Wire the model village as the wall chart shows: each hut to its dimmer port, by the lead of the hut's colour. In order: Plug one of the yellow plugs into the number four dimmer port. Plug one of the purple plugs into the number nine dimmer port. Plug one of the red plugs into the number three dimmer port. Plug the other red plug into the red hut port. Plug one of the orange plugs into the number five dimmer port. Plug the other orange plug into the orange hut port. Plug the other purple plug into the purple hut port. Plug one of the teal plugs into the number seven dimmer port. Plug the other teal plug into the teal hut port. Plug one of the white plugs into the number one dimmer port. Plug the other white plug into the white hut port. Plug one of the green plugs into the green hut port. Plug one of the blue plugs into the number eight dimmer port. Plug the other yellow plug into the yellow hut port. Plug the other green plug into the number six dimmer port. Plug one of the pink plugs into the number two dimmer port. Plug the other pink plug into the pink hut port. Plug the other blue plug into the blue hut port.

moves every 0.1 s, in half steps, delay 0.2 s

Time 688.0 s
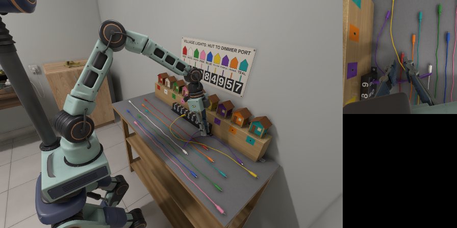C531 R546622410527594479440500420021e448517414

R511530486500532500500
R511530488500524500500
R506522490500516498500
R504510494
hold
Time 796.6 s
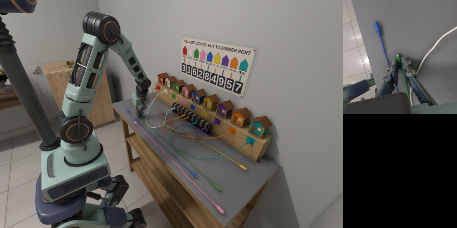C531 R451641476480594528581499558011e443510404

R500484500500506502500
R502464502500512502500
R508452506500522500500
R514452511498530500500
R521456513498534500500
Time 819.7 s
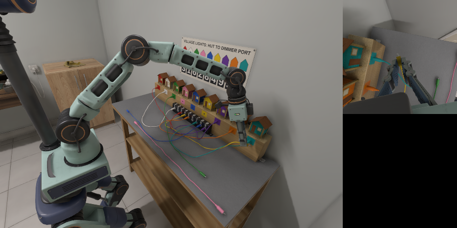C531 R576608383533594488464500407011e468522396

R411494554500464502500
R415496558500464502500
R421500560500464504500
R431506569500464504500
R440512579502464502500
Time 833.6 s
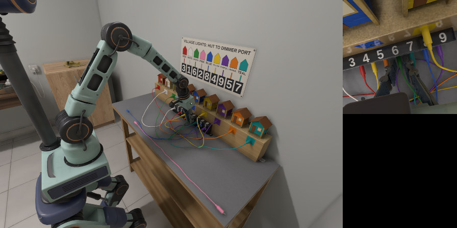C531 R533634457527594521561500421021e453517407

R475452481500510500500
R463440470500520500500
R462438456500526500500
R467444436498528500500
R484460419498530500500
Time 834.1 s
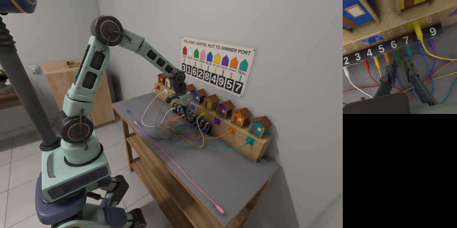C531 R526623452529594519553500415021e441509401

R502480406500532500500
R515496401500532502500
R521500399498534502500
R521500401498532500500
R521500399498532500500
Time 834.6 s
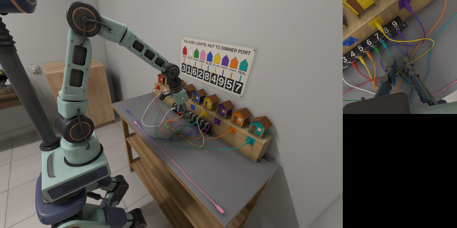C531 R524616431533594511529501404021e434504393

R521502399498532500500
R521502401498532500500
R521500399500532500500
R523500399500532500500
R523502399498532500500
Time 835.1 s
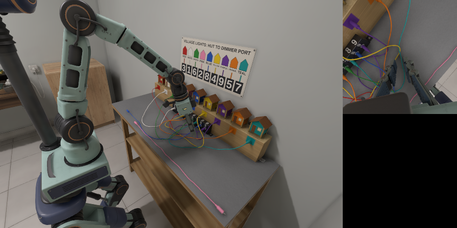C531 R530617401534594499496500400021e435503388

R521502401498532500500
R521500399498532500500
R523500399498532500500
R523502399498532500500
R523500401498532498500
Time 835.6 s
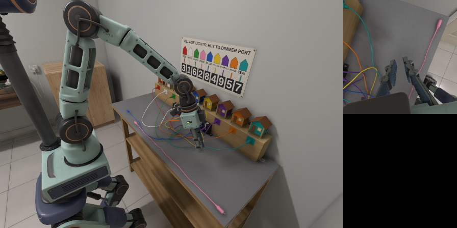C531 R536617373532594489466500406021e441505387

R523500399500532498500
R523502401500532500500
R522508403498532500500
R522518411498530498500
R524534421498528498500
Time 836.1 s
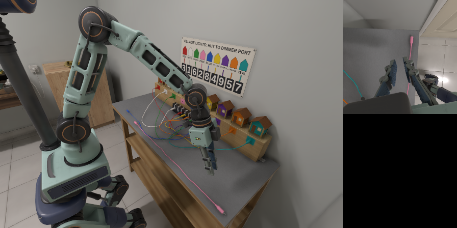C531 R542617348527594481441500419021e451509386

R523550437498526500500
R520554459500522500500
R515548475500516498500
R511532486498508498500
R504516494
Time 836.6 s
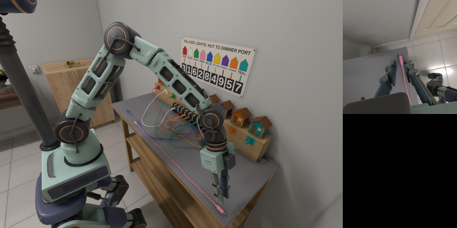C531 R548627329521594474423500437021e467519385

hold
hold
hold
R496518508
R491534514
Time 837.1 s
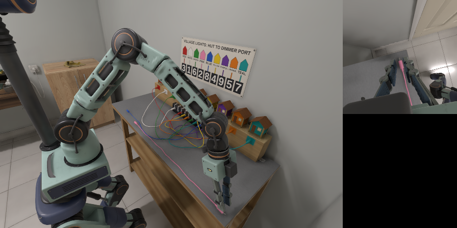C531 R549632327521594473420500440021e470521385

R493540514
R496536510500498500500
R498530506
R500524502
R500514500
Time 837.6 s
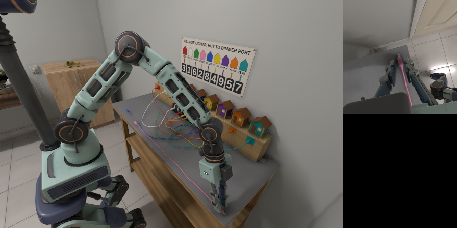C531 R548639330521594473421500439021e472524386

hold
hold
R498506500500500500479
hold
R498506498500500502500
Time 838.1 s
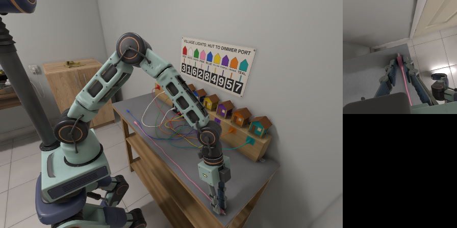C531 R548642330521594473421500439021e473524386

R498506498
hold
hold
hold
hold
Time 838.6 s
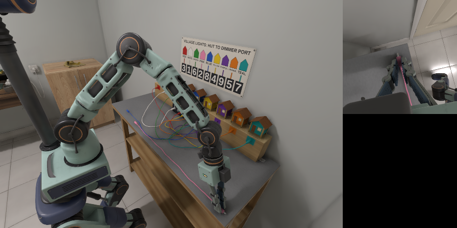C531 R548642330522594473421501439011e473524386

R496482498500498502500
R496456502500494502500
R493428514500486500500
R487416525500480500500
R480416539500476500500
R476426553500476502500
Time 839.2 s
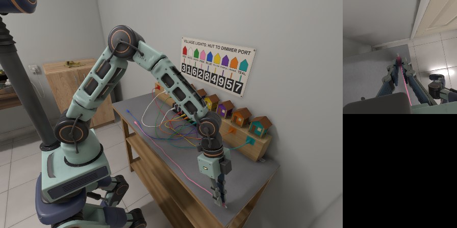C531 R547631332523594474426500433011e468520385

R473448573500476502500
R470470589500474502500
R468488597500474502500
R467496601500474502500
R469500601502474500500
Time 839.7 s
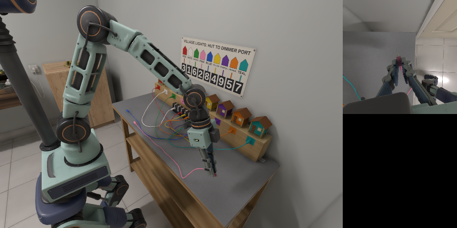C531 R539616350529594480444500417011e448508386

R469502601502474500500
R469502599502474502500
R469502599500474502500
R469502601500474500500
R467500601502474500500
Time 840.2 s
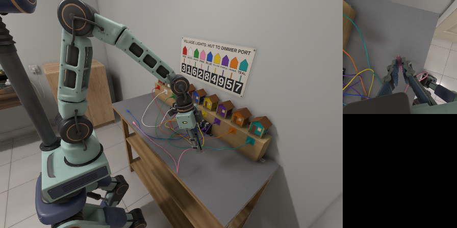C531 R531616378532594488466500406011e436503386

R467500601502474502500
R467502599502474502500
R469502601502474500500
R469500599502474500500
R469500601500474500500
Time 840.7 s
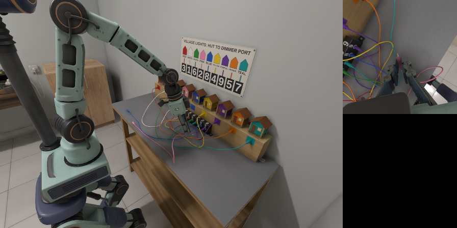C531 R522617405534594496490500400011e429502387

R469502601500474500500
R469502601500474502500
R467502599502472502500
R469500599502472500500e495506528
R469502599502474500500
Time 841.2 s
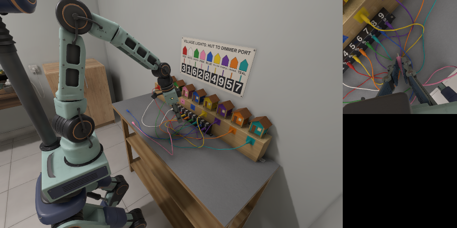C531 R513617435533594505518499402011e428503393

R469502603502474500500
R469502601500474500500
R467502599500474500500
R470506597502474500500
R482522587502474500500
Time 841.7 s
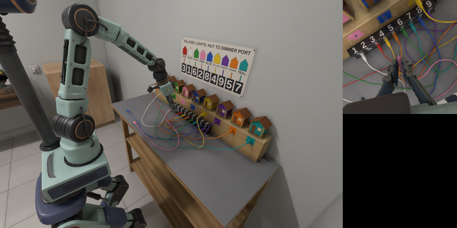C531 R505617460532594512539499408011e428505401

R497540574502476500500
R510558550502480502500
R519564529502482500500
R521556517502486500500
R518544509
